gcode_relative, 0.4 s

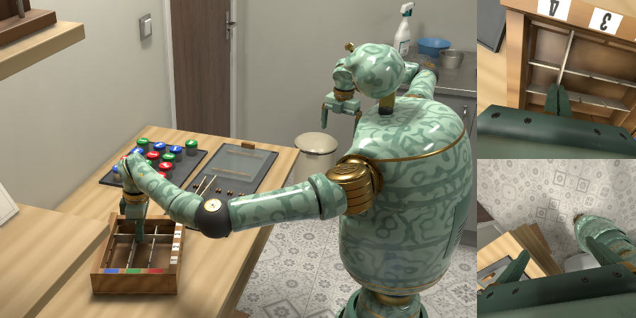R 341 -353 990, 0 0 -100, -100 8 0, 110. L 609 390 900, 1 0 -100, -54 84 -1, 2. Base. Camera -265 1297 1820, 46 -75 -48, -85 -53 1

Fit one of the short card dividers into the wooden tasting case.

T2 G91 G1 X-0.1 Y-0.5 Z-9.3 A0.0 B0.0 C0.0 S0.0
